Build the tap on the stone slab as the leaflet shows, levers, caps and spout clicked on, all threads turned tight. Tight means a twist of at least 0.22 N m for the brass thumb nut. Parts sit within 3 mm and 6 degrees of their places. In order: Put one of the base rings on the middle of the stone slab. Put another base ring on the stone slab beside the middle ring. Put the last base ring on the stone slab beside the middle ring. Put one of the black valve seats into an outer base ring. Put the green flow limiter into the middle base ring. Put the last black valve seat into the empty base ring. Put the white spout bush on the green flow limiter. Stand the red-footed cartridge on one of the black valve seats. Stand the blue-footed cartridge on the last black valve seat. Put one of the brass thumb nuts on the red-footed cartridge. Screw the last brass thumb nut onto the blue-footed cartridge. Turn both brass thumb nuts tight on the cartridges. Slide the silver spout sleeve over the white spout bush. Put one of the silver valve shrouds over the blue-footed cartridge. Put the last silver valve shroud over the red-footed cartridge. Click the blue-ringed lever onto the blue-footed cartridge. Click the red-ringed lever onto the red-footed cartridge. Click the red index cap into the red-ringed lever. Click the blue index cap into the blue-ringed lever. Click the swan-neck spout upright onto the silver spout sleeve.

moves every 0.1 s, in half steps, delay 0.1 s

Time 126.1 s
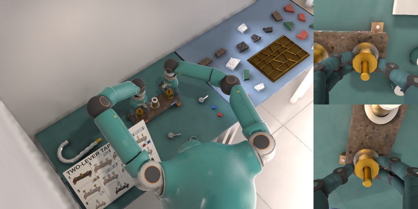C558 R525861492500600500419500559037t500473645i512526646m488527646e591796459 L484861462499600500420499441040t500529645i512472647m488472646e451763409

R500500500500502500500t500503501i500496501 L500500500500502500500t500495500i500505500
R500500500500506500500t500500501i500501500m500501501 L500500500500506500500t500495500i500505500m500504500
R500500500500514500500t500505498i500495498m500495499 L500500500500514500500t500501500i500500499m500504500
R500500500500528500500t500512496i500490497m500490498 L499500502500528500500t500496499i500504499m500502500
R500500500500560500500t500516494i500486496m500487496 L499502502500560500500t500486496i500511497m500509498
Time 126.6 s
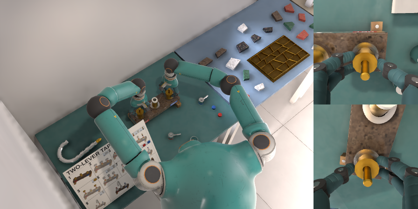C558 R525861492500600500424500565034t500475645i512525646m488527646e591796459 L484861462499600500415499447035t500527646i512474647m488475647e450764409

R500500500500590500500t500514495i500488496m500489497 L500502500498592499500t500481493i500514496m500511496
R500500500500602500500t500515495i500487496m500487497 L500500500498604499500t500483494i500514496
R500500500500606500500 L500500500500608500500t500483494i500515496m500512496e492512497
R500500500500606500500t500517494i500485496m500486496 L500500500500608500500
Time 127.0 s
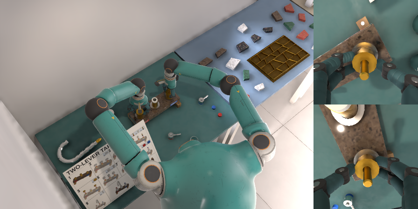C558 R524861492500600500481500598032t500476645i512524646m488526646e591796459 L484861462500600500401500512032t500524645i512475646m488476646e448767408

R501500498500606500500t500520493i500483495m500484496 L500500500500608500500t500481493i500517495m500514496
R501500498500608500500t500522491i500482494m500483495 L500500500500608500500t500479492i500519494m500516495
R501500498500606500500 L500500500500608500500t500478492m500517495
R501500498500606500500 L500500500500608500500t500477491i500520494m500518495e496508500
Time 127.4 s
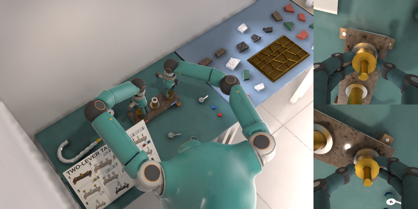C558 R524861492499600500558500582031t500476644i512524646m488525646e591796458 L484861463500600500441500581031t500524645i512475646m488476646e446771408

R501500498500606500500i500481494 L498500499500608500500
R501500498500606500500 L498500499500606500500t500478491m500518494
R501500498500606500500 L498500499500606500500
R501500498500606500500 L498500499500608500500e498506499
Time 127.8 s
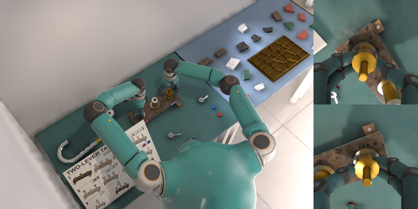C558 R524861493500600500599500515031t500476644i512523646m488525646e591795458 L485861462500600499519501598031t500524645i512475646m488476646e445774407

R500500496499606502500 L497500501502608501500
R500500496499606502500 L497500501502608501500
R499500497497606501500 L497500501500608500500
R499500497498606499500 L497500501500608500500
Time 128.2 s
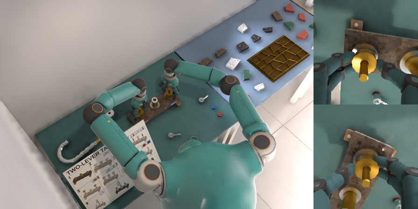C558 R524861493500600500579500439031t500476645i512523646m488525646e590795458 L485861462499600499585501553031t500524645i512475646m488476646e444776407

R499500497500606500500 L498500503500608500500e497506501
R499500497500606500500 L498500503500608500500
R499500497500606500500 L498500503501608498500
R498500496500606500500 L498500503501608498500e495504497
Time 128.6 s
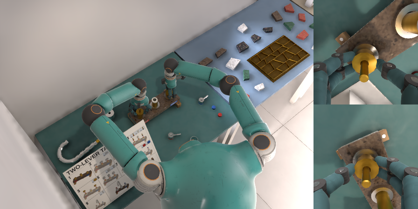C558 R525861493500600500510500401031t500476645i512523646m488525646e590795458 L485861462499600499597501474031t500524645i512475646m488476646e443778407

R498500496502606501500 L498500503501608498500
R499500497501606503500 L501500503500608500500
R498500499499606502500 L501500503500608500500
R498500499500604500500 L501500503501608498500e498504499
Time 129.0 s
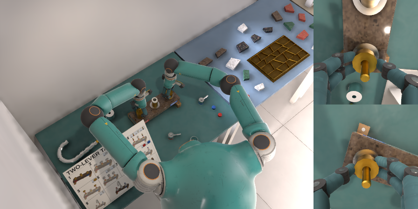C558 R525861492500600500435500424031t500476645i512523646m488525646e591795459 L484861461499600499547500412031t500524645i512475646m488477646e442779406

R498500499500604500500t500520493i500485495m500486496 L501500503501608498500
R498500499500606500500t500523491i500483494m500484495 L502500504500608500500
R498500499500600500500 L502500504500600500500
R500500500500562500500t500517494i500487496m500488497 L503500502501562498500
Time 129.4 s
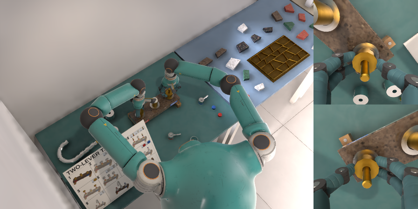C558 R525861492500600499400500493031t500476645i512523646m488525646e591795459 L484861462499600500469500405031t500524645i512476646m488477646e441781406

R500500500500522500500 L503500502500522500500
Rt500516495i500488496m500489497
hold
Rt500512496i500491497m500492498 Lt500482494i500515496m500513496
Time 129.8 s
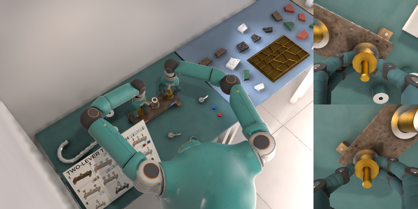C558 R525861492500600499401500511032t500475645i512523646m488525646e591795459 L484861462499600500452499412031t500524645i512475646m488477646e441781406

R500500500500498500500t500504499i500497499m500497499 Lt500494498i500505499m500504499
Rt500499500i500501500m500501500 Lt500501500i500499500m500499500
R500500500500498500500t500498500i500502500m500502500 L503500499501498498500t500502500i500498500m500498500
Ri500502500m500502500 L503500499500496500500t500502500i500497500m500497500
R500500500500492500500t500499500 L502500501500492500500
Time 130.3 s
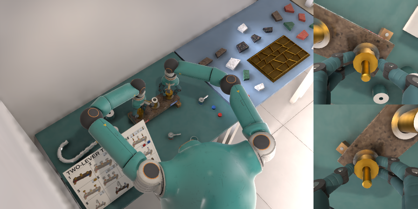C558 R525861492500600499400500510036t500473645i512525646m488527646e591795459 L484861462499600500453500412036t500528645i512474647m488475646e441781406

R502500501500480500500 L500500500500480500500
R499500502500448500500 L500500500500448500500e503490499
R499500502500414500500 L500500500500418500500
R500500500500400500500m500499500 L500500500500404500500m500499500
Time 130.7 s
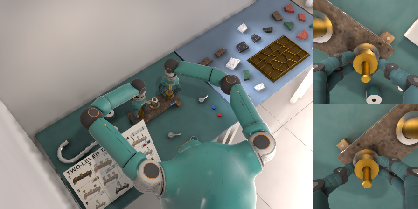C558 R525861492500600500402500481038t500472645i512526646m488528646e591795458 L484861462499600500480500402039t500529645i512472647m488474646e442780406

R500502500500396500500 L503502499501400498500
R499500502500396500500 L502500501503400499500e503490502
R499500502500398500500 L500498500500400500500
R498500499500396500500 L500498500500400500500
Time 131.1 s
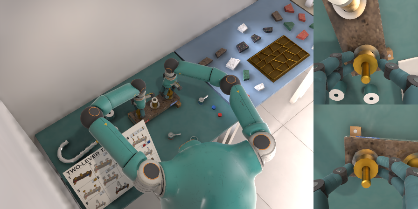C558 R525861493500600500444499417038t500472645i512526646m488527646e591795459 L484861462499600501552501415039t500529645i512472647m488473646e442778406

R498498499500396500500 L500500500500398500500
R498500499500396500500 L502502501500400500500m500499500e507490504
R498500499500396500500 L502500501500400500500t500501500
R498500499500396500500t500501499 L501498503502400501500
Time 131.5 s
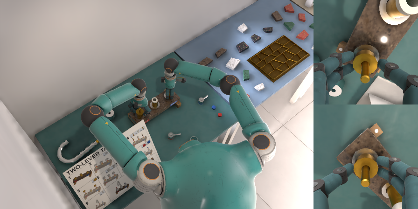C558 R524861492500600500520500402038t500472645i512526646m488527646e591795459 L485861462499600500597501475039t500529645i512472647m488472646e443777407

R498500499500396500500 L497500501502400501500
R498500499500396500500 L499500502502400501500
R500500500500398500500t500501500 L500500500500400500500e506488502
R500500500500396500500 L500500500501400498500
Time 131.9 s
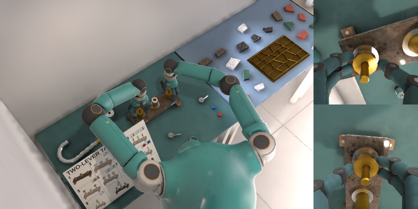C558 R524861492500600500584500445037t500472644i512526646m488527646e591796458 L484861462498600500587502549040t500530645i512472647m488472646e444775407

R500500500500396500500i500499500 L499500502503400499500
R499502497498396499500 L497502501500400500500
R501500498498398499500 L499500502500408500500e508488503
R500500500499396502500 L500500500500442500500
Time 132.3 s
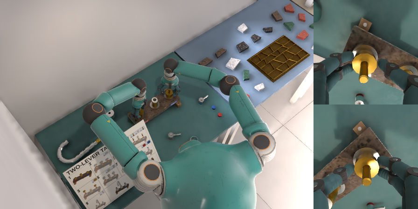C558 R524861492500600499598500521037t500473644i512527647m488527646e590796458 L484862462499600500530501595040t500530645i512472647m488472646e445773408

R500500500499396502500
R501502498500398500500
R501500498500396500500i500498499 L499500502500500500500
R500498500500396500500
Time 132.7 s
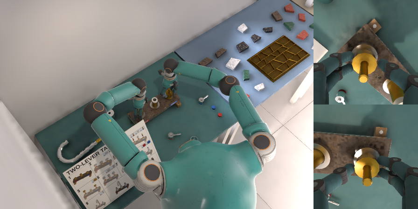C558 R524861492500600499555501584037t500473644i512527647m488527646e590796458 L484862462499600500513501599040t500530645i512472647m488472646e446773408

R500500500500396500500i500497499
R501500498500396500500
R503500499499396502500
R500500500499396502500
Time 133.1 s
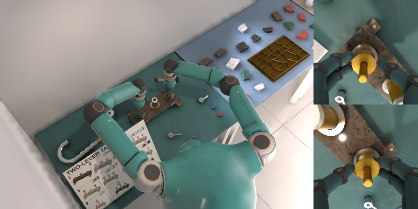C558 R524861492500600499479501598037t500473644i512527646m488527646e591796458 L484861463499600500513500599041t500530645i512472647m488472646e446773408

R500500500500404500500
R500500500500440500500
R502500501500478500500i500498500
hold
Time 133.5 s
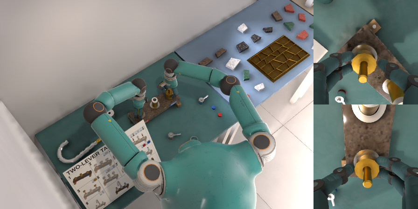C558 R524861492500600499430500571037t500473644i512525646m488527646e591796458 L484861463499600500513500599041t500530645i512472647m488472646e446773408

hold
R500500500500504500500t500502501i500500501m500496500 L500500500500502500500t500496500i500504500m500503500
R500500500500506500500t500503501i500501501m500495500 L500500500500506500500t500495500i500505500m500504500
R500500500500514500500t500503501m500499500 L500500500500514500500t500495500i500501500
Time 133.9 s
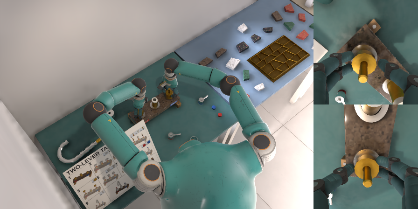C558 R525861492500600499430500572036t500473645i512526647m488526647e591796458 L484861463499600500515501599038t500528645i512473647m488473646e446773408

R500502500500528500500t500506498i500494498m500495498 L500500500500528500500t500498500i500499500m500499500
R500502500500560500500t500521491i500482494m500483494 L500500500500558500500t500486496i500512497m500510498
R498500499500590500500t500533483i500472489m500472489 L500500500500586500500t500473488i500524492m500521493
R498500499501602498500t500529487i500476492m500476492 L501500498497596501500t500474488m500522492
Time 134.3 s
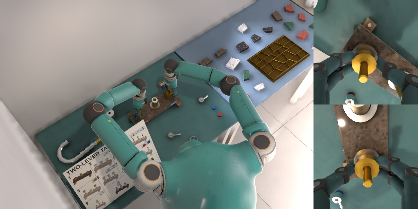C558 R525861492500600499459501591031t500476645i512525646m488525646e591796458 L484861463499600500546501589032t500524645i512475646m488474646e445774407

R498498499500604500500t500524489i500479493m500479493 L501500498499600502500t500473488i500522492m500523492e497504501
R500498500500604500500 L501500498500602500500t500471487i500523492m500524492
R500498500500604500500 L499498497498602499500t500470486i500525491m500525491
R500498500498604499500t500526488i500478492m500478492 L498498499498600499500t500468484i500526490m500527490
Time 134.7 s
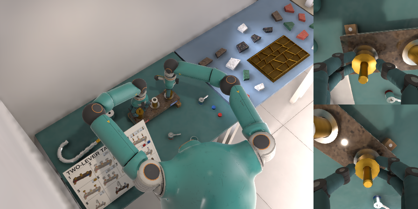C558 R524861492500600500535501594031t500476644i512524646m488525646e591796459 L485862462498600500595502532030t500523645i512476646m488475646e444776407

R500498500500606500500t500530486i500475491m500475491 L498500499500600500500t500467483i500527489m500528489e498504496
R500498500500606500500t500533483i500472489m500472489 L498498499500600500500t500463480i500530488m500530488
R501500498500606500500t500534481i500471488m500471488 L498498499499602502500
R501500498500604500500 L497500501499602502500
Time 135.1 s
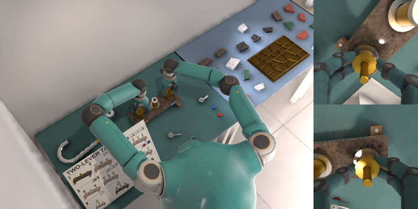C558 R524861492500600499592501540030t500477644i512524646m488524646e590796458 L485862462499600500591501458030t500523645i512477646m488476646e443778407

R501498498500604500500 L497500501498600499500e497504498
R501498498499606502500 L497498501498600499500
R501498498499606502500 L497498501500598500500
R501498498498604499500 L496498502500580500500
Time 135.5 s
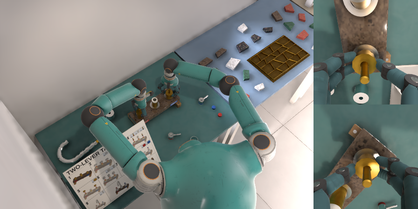C558 R524862493499600500593501462030t500477644i512524646m488524646e591796458 L484862462499600500536500407030t500523645i512477646m488476646e442779406

R502498497498604499500 L498498503500560500500
R502498497500606500500 L498498503500534500500
R500498496500604500500
R499498497500606500500
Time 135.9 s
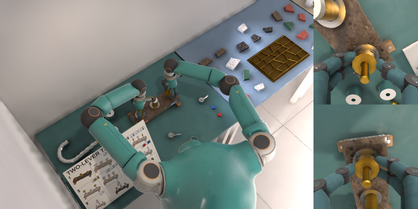C558 R524862493500600500538500407030t500476644i512523646m488524646e590796458 L484862461499600500500500400030t500523645i512477646m488476646e442780406

R499498497500600500500
R499498497500576500500
R499498497499548502500
R499498497499536502500
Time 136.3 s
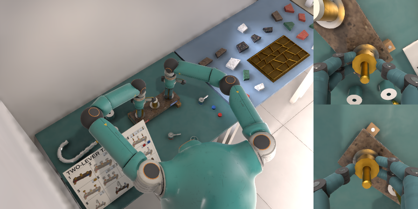C558 R525862493500600499474499403030t500476644i512523646m488524646e591795458 L484862461499600500500500400030t500523645i512477646m488476646e442780406

R499498497500534500500
R498498496500536500500
R498498496500540500500
R499498497500562500500
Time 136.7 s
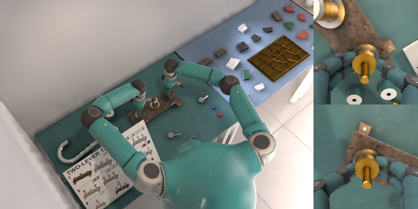C558 R525862493500600499449499414030t500476644i512523646m488524646e591795458 L484862461499600500500500400030t500523645i512477646m488476646e442780406

R499498497500586500500
R499498497500580500500
R499498497500560500500
R498498499500532500500
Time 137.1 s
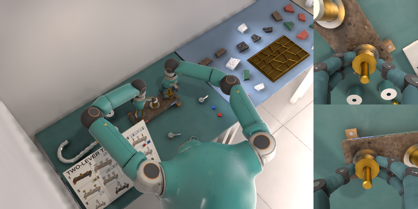C558 R525862493499600499412499453030t500476644i512523646m488524646e591795458 L484862461499600500500500400030t500523645i512477646m488476646e442780406

R498498499500512500500
hold
hold
L498498503500512500500
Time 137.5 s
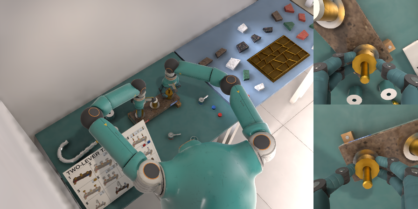C558 R525862492499600499408499461030t500476644i512523646m488524646e591795458 L484862461499600500500500400030t500523645i512477646m488476646e442780406

L498498503500526500500
L498498503500540500500e502496501
L498498503500546500500
L500498504500530500500
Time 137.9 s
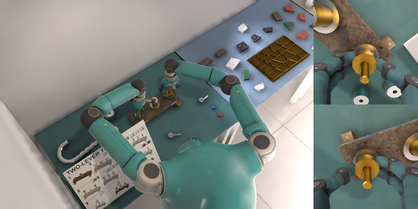C558 R525862492499600499408499461030t500476644i512523646m488524646e591795458 L484862461499600500478499402030t500523645i512477646m488476646e442780406

hold
hold
L500500500500500500500
hold
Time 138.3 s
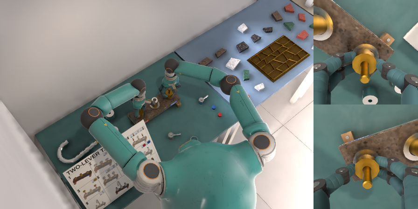C558 R525862492499600499408499461030t500476644i512523646m488524646e591795458 L484862461499600500471499404030t500523645i512477646m488476646e442780406

hold
hold
L500500500500500500500
hold
hold
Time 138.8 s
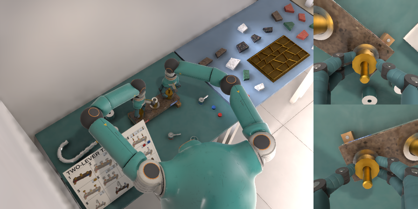C558 R525862492499600499408499461030t500476644i512523646m488524646e591795458 L484862461499600500472500404030t500523645i512477646m488476646e442780406

hold
Rt500533483i500473490m500473490 Lt500465481i500528488m500529488
Rt500517494i500487496m500486496 L499500502500504500500t500482493i500514496m500514496
Rt500499500i500500501m500500501 L501498503t500501500i500500501m500500501
R498498499501500498500t500498500i500501500m500501500 Lt500501500i500498500m500498500
Rt500498500i500503500m500503500 Lt500502500i500497500m500497500
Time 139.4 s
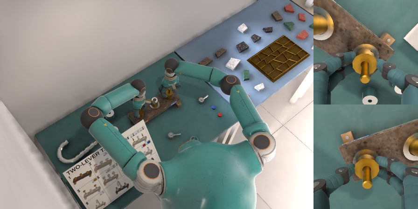C558 R525861492499600499408499461034t500474645i512524647m488525647e591795458 L484862462499600500471500404033t500526645i512476647m488475647e442780406

R500496500t500498499i500504499m500504499 L500496500t500502500i500496500m500496500
R501490498t500493500i500509500m500508500 L496494502t500508500i500492500m500491500
R507476485500498500500t500491500 L476494504502494501500t500515500i500488500m500488500
R515466469500494500500t500494501 L451498507500484500500t500512500
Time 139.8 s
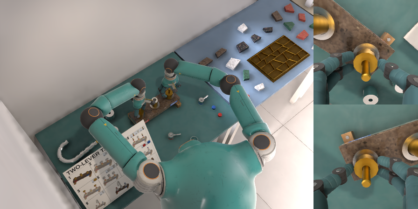C558 R525860492500600500408500461045t500469644i512531646m488531646e592793459 L483861462499600500471500404045t500532645i512470647m488469646e441780405

R531466439500482500500 L424500511500462500500t500506500i500493500
R544476412500470500500m500502500 L402502516500442500500
R553486394500460500500 L391506519500430500500
R558496383498452499500 L389510518500426500500
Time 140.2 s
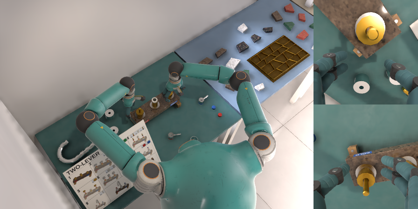C558 R532853476500600501416500446053t500464645i512534646m488534646e608789461 L465861465499600500504500400062t500540645i512461647m488461646e436781400

R560506379498450499500 L399516517500438500500e490508486
R560514379498450499500 L414522512502452501500
R560522382497450498500 L444520510502474501500
R558526383497454498500 L471520505
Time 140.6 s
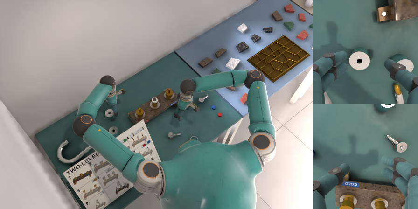C558 R546855450500600501442501418053t500464645i512534646m488535646e620789461 L444865468500600500546500411062t500540645i512461647m488461646e434784398

R550530399498466499500 L491512504
R541532417498478499500 L497504501502500501500
R527528446498488499500
R514520471e500508500
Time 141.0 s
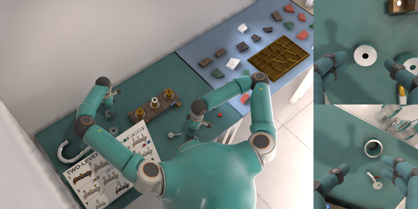C558 R556862430500600501462501407053t500464645i512534646m488535646e623793461 L442867468500600501547501412062t500540645i512461647m488461646e434785398

R505510489
R502504497
R500502500
hold
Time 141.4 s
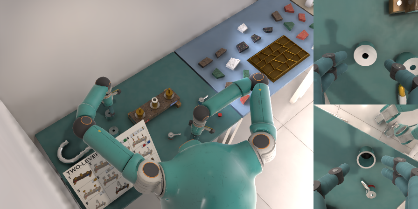C558 R557864427500600501463501407053t500464645i512534646m488535646e623794461 L442867468499600501547501412062t500540645i512461647m488461646e434785398

hold
hold
R497526501t500505500i500495500m500495500
R496550502499500502500
R498550503t500505500
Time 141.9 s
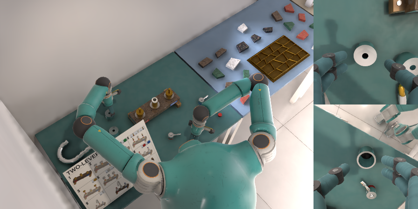C558 R557868427500600500463500407049t500466645i512532646m488533646e622798461 L442867468499600501547501412062t500540645i512461647m488461646e434785398

R498536503t500504500i500495500m500495500
R500520500t500504500i500495500
Rt500504500i500495500m500496500
Rt500504500i500495500m500496500
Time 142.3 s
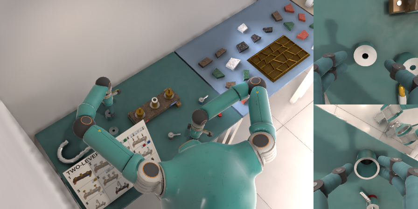C558 R556874428500600500463500407038t500472645i512527646m488527646e622801460 L442867468499600501547501412062t500540645i512461647m488461646e434785398

Rt500504500i500495500m500496500
Rt500499500i500501500m500496500
Rt500503499i500498499m500499500
Rt500509498i500493498m500495499
Rt500512497i500491498m500494498
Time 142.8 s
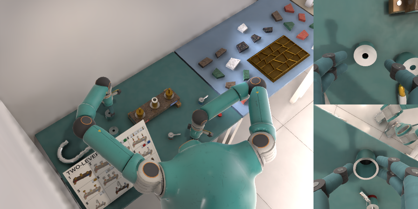C558 R556874428500600500463500407035t500473645i512525646m488525647e622801460 L442867468499600501547501412062t500540645i512461647m488461646e434785398

Rm500493498
R499496502t500511497i500491498m500492498
R493480507
R482462517
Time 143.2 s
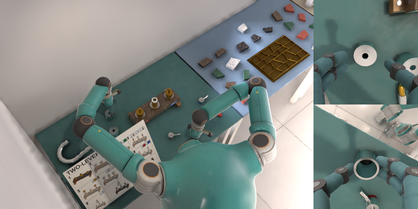C558 R556873428500600500463500407033t500475645i512524647m488524646e622800460 L442867468499600501547501412062t500540645i512461647m488461646e434785398

R463446536
R442436554t500512496i500489497m500491497e466454505
R429434567t500514496i500488497m500490498e455454504
R422438574t500515495i500487496m500489497
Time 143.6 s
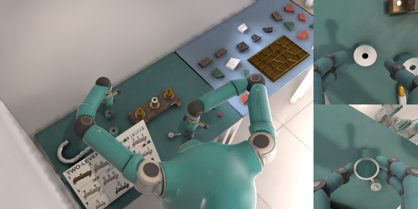C558 R546861437500600500463500407032t500475645i512524647m488524646e616791461 L442867468499600501547501412062t500540645i512461647m488461646e434785398

R418444578
R415448579
R414454580
R415460581
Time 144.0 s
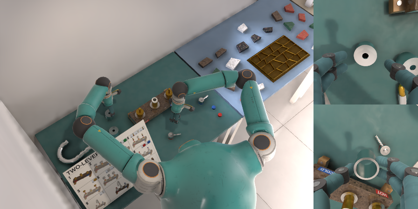C558 R528849454500600499463499407032t500475645i512524646m488524646e600786460 L442867468499600501547501412062t500540645i512461647m488461646e434785398

R415464581
R418468581
R426478572
R441488560
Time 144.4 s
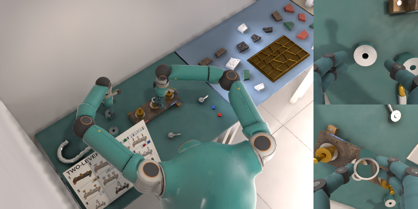C558 R510841472500600498463499407032t500475645i512524646m488524646e580784454 L442867468499600501547501412062t500540645i512461647m488461646e434785398

R460498541
R477506526
R491508514
hold
